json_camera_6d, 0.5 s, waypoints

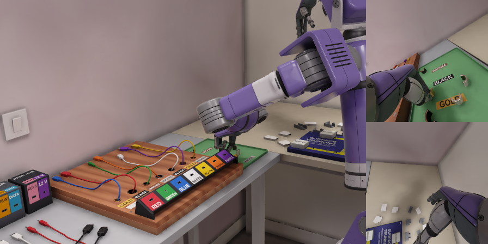R 529 -391 1909, 14 97 -19, -19 21 96, 96, tips 15 -12 123, 21 106 124, 4 106 125, -13 107 122. L 155 120 1702, -8 93 35, 91 21 -35, 0, tips 15 -41 124, 17 -53 126, 7 -44 68, -10 -41 60. Base. Camera 645, -5 -96 -29
{"right": {"position": [0.529, -0.391, 1.909], "rotation": [-0.972, 0.093, -0.217, -0.194, 0.214, 0.958], "gripper": 0.096, "thumb": [0.015, -0.012, 0.123], "index": [0.021, 0.106, 0.124], "middle": [0.004, 0.106, 0.125], "ring": [-0.013, 0.107, 0.122]}, "left": {"position": [0.155, 0.120, 1.702], "rotation": [0.400, -0.289, 0.869, 0.913, 0.210, -0.350], "gripper": 0.000, "thumb": [0.015, -0.041, 0.124], "index": [0.017, -0.053, 0.126], "middle": [0.007, -0.044, 0.068], "ring": [-0.010, -0.041, 0.060]}, "base": [0.000, 0.000, 0.000]}

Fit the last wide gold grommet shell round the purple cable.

{"right": {"position": [0.529, -0.391, 1.909], "rotation": [-0.972, 0.093, -0.217, -0.194, 0.214, 0.957], "gripper": 0.096, "thumb": [0.015, -0.012, 0.123], "index": [0.021, 0.106, 0.124], "middle": [0.004, 0.106, 0.125], "ring": [-0.013, 0.107, 0.122]}, "left": {"position": [0.150, 0.093, 1.689], "rotation": [0.401, -0.282, 0.872, 0.914, 0.195, -0.357], "gripper": 0.000, "thumb": [0.016, -0.047, 0.122], "index": [0.018, -0.046, 0.124], "middle": [0.007, -0.044, 0.066], "ring": [-0.010, -0.042, 0.059]}, "base": [0.000, 0.000, 0.000]}
